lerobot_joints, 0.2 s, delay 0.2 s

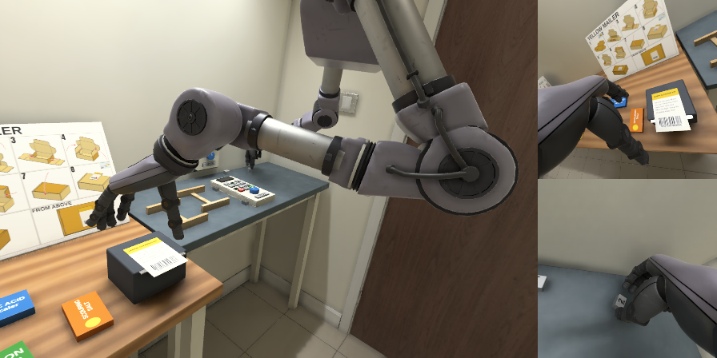R joints -8 35 66 1 -40 66, 355 -642 37, 0 0 -100, 55 -84 0, 35, tips 15 22 125, 23 72 126, 5 72 126, -11 40 66, -27 37 60. L joints -42 14 139 3 -60 12, 260 300 188, 0 0 -100, -100 0 0, 96, tips 15 12 123, 26 -105 124, 5 -106 125, -16 -106 122, -40 -102 103. Torso joints 698. Base. Camera -12 673 443, 19 -93 -32, -96 -24 13
{"right_j1.pos": -7.9, "right_j2.pos": 35.2, "right_j3.pos": 66.0, "right_j4.pos": 1.3, "right_j5.pos": -40.3, "right_j6.pos": 66.5, "right_grip.pos": 37, "right_thumb_x.pos": 14.7, "right_thumb_y.pos": 21.7, "right_thumb_z.pos": 124.7, "right_index_x.pos": 22.7, "right_index_y.pos": 72.0, "right_index_z.pos": 125.6, "right_middle_x.pos": 5.0, "right_middle_y.pos": 71.8, "right_middle_z.pos": 125.5, "right_ring_x.pos": -11.3, "right_ring_y.pos": 40.1, "right_ring_z.pos": 65.8, "right_little_x.pos": -27.0, "right_little_y.pos": 37.4, "right_little_z.pos": 59.5, "left_j1.pos": -41.9, "left_j2.pos": 13.5, "left_j3.pos": 139.0, "left_j4.pos": 3.0, "left_j5.pos": -59.9, "left_j6.pos": 11.8, "left_grip.pos": 100, "left_thumb_x.pos": 15.0, "left_thumb_y.pos": 12.0, "left_thumb_z.pos": 123.1, "left_index_x.pos": 25.9, "left_index_y.pos": -105.4, "left_index_z.pos": 124.4, "left_middle_x.pos": 5.0, "left_middle_y.pos": -106.2, "left_middle_z.pos": 125.3, "left_ring_x.pos": -16.1, "left_ring_y.pos": -106.3, "left_ring_z.pos": 121.7, "left_little_x.pos": -39.7, "left_little_y.pos": -102.0, "left_little_z.pos": 103.2, "t1.pos": 698.3, "forward.pos": 0.0, "left.pos": 0.0, "turn_left.pos": 0.0}

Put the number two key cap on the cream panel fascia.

{"right_j1.pos": -6.3, "right_j2.pos": 34.0, "right_j3.pos": 62.4, "right_j4.pos": 0.2, "right_j5.pos": -38.0, "right_j6.pos": 66.0, "right_grip.pos": 25, "right_thumb_x.pos": 14.7, "right_thumb_y.pos": 27.9, "right_thumb_z.pos": 124.8, "right_index_x.pos": 21.7, "right_index_y.pos": 66.0, "right_index_z.pos": 125.6, "right_middle_x.pos": 5.0, "right_middle_y.pos": 66.7, "right_middle_z.pos": 125.5, "right_ring_x.pos": -11.4, "right_ring_y.pos": 40.1, "right_ring_z.pos": 65.9, "right_little_x.pos": -27.0, "right_little_y.pos": 37.3, "right_little_z.pos": 59.6, "left_j1.pos": -41.9, "left_j2.pos": 13.5, "left_j3.pos": 139.0, "left_j4.pos": 3.0, "left_j5.pos": -59.9, "left_j6.pos": 11.8, "left_grip.pos": 100, "left_thumb_x.pos": 15.0, "left_thumb_y.pos": 12.0, "left_thumb_z.pos": 123.1, "left_index_x.pos": 25.9, "left_index_y.pos": -105.4, "left_index_z.pos": 124.4, "left_middle_x.pos": 5.0, "left_middle_y.pos": -106.2, "left_middle_z.pos": 125.3, "left_ring_x.pos": -16.1, "left_ring_y.pos": -106.3, "left_ring_z.pos": 121.7, "left_little_x.pos": -39.7, "left_little_y.pos": -102.0, "left_little_z.pos": 103.2, "t1.pos": 698.3, "forward.pos": -0.1, "left.pos": -0.2, "turn_left.pos": 0.0}
